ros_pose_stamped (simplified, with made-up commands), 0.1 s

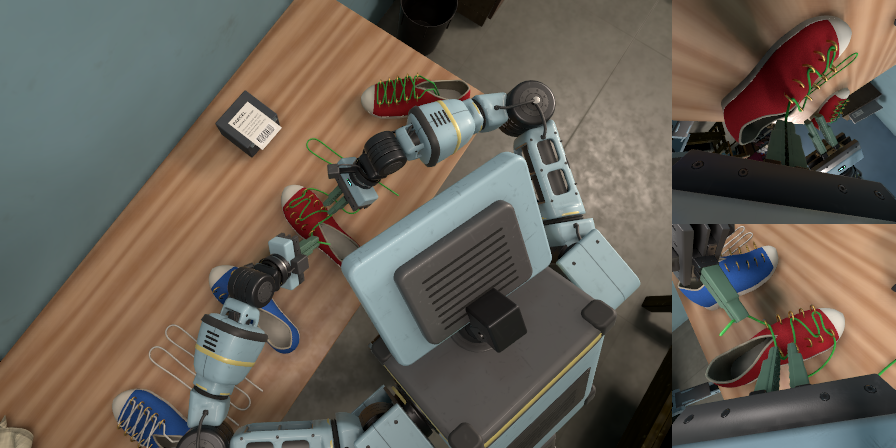R 507 26 121, 7 64 -77, 97 -21 -9, 12. L 467 114 126, 5 -76 -65, 69 -44 57, 2. Base. Camera 321 182 1175, 14 -13 -98, -64 -77 1
right_pose: {position: {x: 0.5074, y: 0.0258, z: 0.1211}, orientation: {x: -0.742, y: -0.577, z: -0.239, w: 0.245}}
right_gripper: {position: 0.0124}
left_pose: {position: {x: 0.4671, y: 0.1142, z: 0.1262}, orientation: {x: 0.838, y: 0.348, z: -0.137, w: 0.397}}
left_gripper: {position: 0.0016}
base: {forward: 0.0000, left: 0.0000, turn_left: 0.000}

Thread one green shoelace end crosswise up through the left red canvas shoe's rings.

right_pose: {position: {x: 0.5253, y: 0.0227, z: 0.1099}, orientation: {x: -0.721, y: -0.595, z: -0.186, w: 0.303}}
left_pose: {position: {x: 0.4670, y: 0.1182, z: 0.1263}, orientation: {x: 0.851, y: 0.328, z: -0.135, w: 0.388}}
left_gripper: {position: 0.0004}
base: {forward: 0.0000, left: -0.0002, turn_left: 0.000}
